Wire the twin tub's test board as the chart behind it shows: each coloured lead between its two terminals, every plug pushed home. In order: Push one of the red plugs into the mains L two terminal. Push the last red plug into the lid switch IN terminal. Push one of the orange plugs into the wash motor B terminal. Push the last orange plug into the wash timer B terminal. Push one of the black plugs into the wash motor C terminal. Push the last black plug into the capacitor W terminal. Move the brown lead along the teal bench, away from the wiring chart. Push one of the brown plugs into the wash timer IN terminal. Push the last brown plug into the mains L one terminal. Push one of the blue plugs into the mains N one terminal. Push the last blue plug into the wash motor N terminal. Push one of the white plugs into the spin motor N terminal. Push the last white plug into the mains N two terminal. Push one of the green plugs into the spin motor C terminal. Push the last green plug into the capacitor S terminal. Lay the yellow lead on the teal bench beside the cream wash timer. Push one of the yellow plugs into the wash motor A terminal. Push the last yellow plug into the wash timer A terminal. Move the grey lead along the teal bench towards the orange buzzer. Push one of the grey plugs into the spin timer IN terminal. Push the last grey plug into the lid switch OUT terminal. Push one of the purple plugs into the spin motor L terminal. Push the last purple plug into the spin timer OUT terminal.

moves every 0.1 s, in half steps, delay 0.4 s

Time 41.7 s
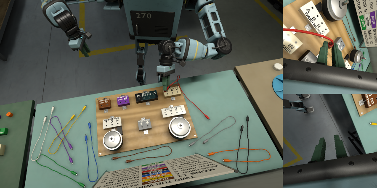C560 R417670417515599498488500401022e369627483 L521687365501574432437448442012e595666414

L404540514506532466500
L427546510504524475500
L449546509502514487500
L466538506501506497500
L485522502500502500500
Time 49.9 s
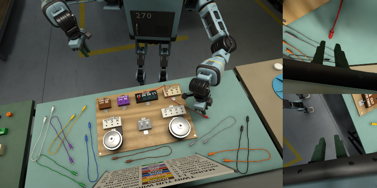C560 R417670417515599498488500401022e369626483 L579712343536591481548499588024e603666416

L515538494493498488500
L519550493490498483500
L519552493487498482500
L513546495490500487500
L506540499496500493500
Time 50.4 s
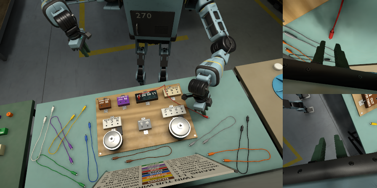C560 R417670417515599498488500401022e369626484 L580714342539590479548499588024e603667417

L502530499
L500522500
L500510500
L500508500500500500500
hold
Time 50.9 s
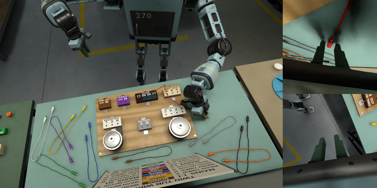C560 R417670417515599498488500401022e369626483 L584726341549583474547500588024e601672418

L500508500501500502476
hold
hold
hold
hold
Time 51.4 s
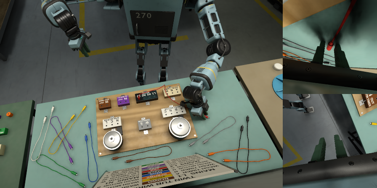C560 R417670418515599498488500401022e369626484 L584727341550583474547500589024e600673419

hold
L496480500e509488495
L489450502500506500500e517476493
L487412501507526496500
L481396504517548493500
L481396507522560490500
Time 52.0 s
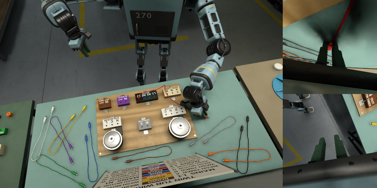C560 R417670418515599498488500401022e369626483 L584727341550583474547500589012e600673419

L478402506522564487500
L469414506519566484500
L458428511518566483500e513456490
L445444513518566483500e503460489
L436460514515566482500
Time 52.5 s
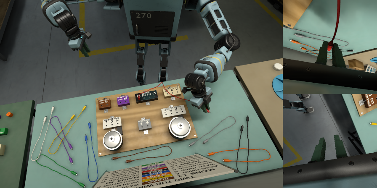C560 R417670417515599498488500401022e369626484 L579704342543584466575488565013e607664417

L428476516514566480500
L428490519513566479500
L427496517510566478500
L429500518508564477500
L429500518506564475500
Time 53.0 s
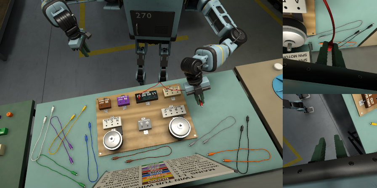C560 R417670417515599498488500401022e369626484 L565688345533584456594467507012e610653415

L431500517505566474500e481482488
L431502517504564475500e481480488
L431502517502564471500
L434500518499564470500
L434500518499564470500
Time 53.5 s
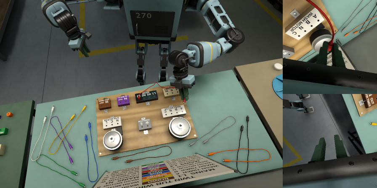C560 R417670417515599498488500401022e369626483 L546687350521582447571450451012e605651412

L432502519498562469500
L431500517494562466500
L431502517493562467500
L431500517492560466500e464476491
L430500520489558465500e459474489
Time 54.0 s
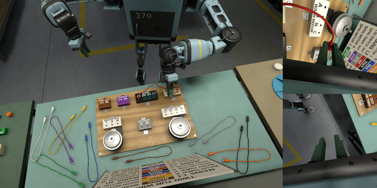C560 R417670417515599498488500401022e369627483 L528687354509578438516438423012e599646409

L429500518488558463500e456474491
L428504519488558463500
L425498518485558462500
L426502520482556462500
L423502519482554462500
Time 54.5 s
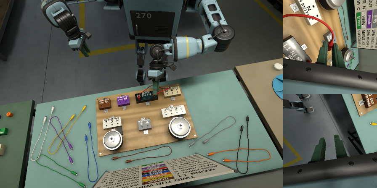C560 R417670417515599498488500401022e369626483 L509687359497572431454437437012e588641406

L420500521480554461500
L414504523479554459500
L412514524476552459500
L412526524475548461500e418488513
L420538521477542465500
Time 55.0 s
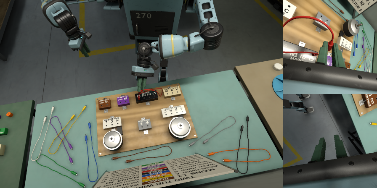C560 R417670417515599498488500401022e369626483 L489688364484565426412457481012e574635405

L434544518481534472500
L452542514489522481500
L468534509495510491500
L484520505
L495508503
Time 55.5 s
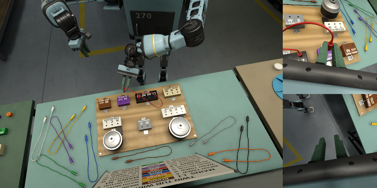C560 R417670417515599498488500401022e369627483 L466694369473557422404493528012e553632407

hold
hold
L515504482496500500500
L531510466491500501500
L534526464489500502500
L526538473490500503500
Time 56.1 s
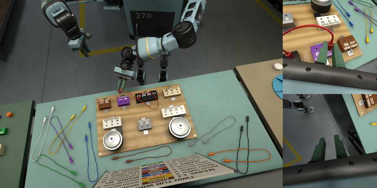C560 R417670417515599498488500401022e369626483 L460700371471556422406500534012e545636410

L514542487494500501500
L504536495
L500530500
L500524500
L500520500
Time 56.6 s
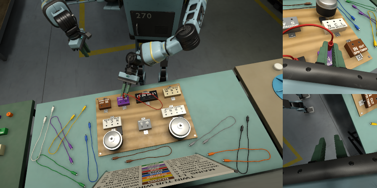C560 R417670417515599498488500401022e369627483 L466705364471550419406501535012e550640409

L500518500
L500516500
hold
hold
hold
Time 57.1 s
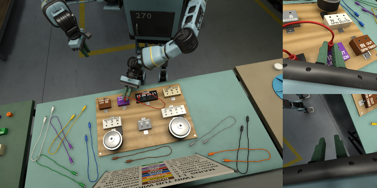C560 R417670417515599498488500401022e369626483 L467712364471549418406502534012e549646410

L500514500
L500520500
L500524500
L500526500
L500520500
